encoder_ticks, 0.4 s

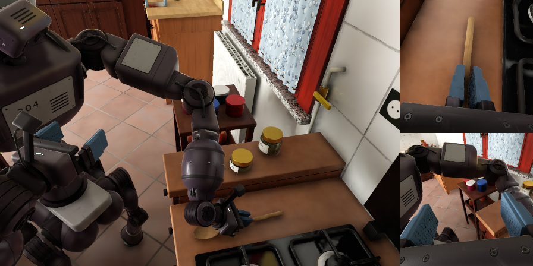R joints 55 39 -5 124 -58 68 -34, 495 -77 430, -29 95 -7, 95 30 4, 94. L joints 90 34 -98 73 -148 88 126, 778 184 32, 56 63 -54, 75 -66 -1, 10. Torso joints 168. Camera 911 -270 776, -42 63 -65, 83 55 0
2675,2494,1988,3459,1394,2822,1664,94,3068,2438,938,2879,364,3047,3487,10,168

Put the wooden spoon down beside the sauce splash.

2674,2493,1988,3459,1393,2822,1663,94,3060,2428,936,2863,359,3039,3489,30,168
